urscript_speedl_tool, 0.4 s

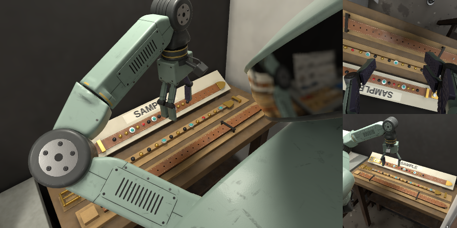R -10 372 531, 0 100 0, -58 0 -82, 87. Base. Camera 576, -5 60 80, 100 8 0

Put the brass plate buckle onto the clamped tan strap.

speedl(in_tool([-0.131, 0.172, 0.096, 0.00, 0.00, -0.79]), a=5)
rq_move(154)
set_base([0.000, 0.000, 0.000])
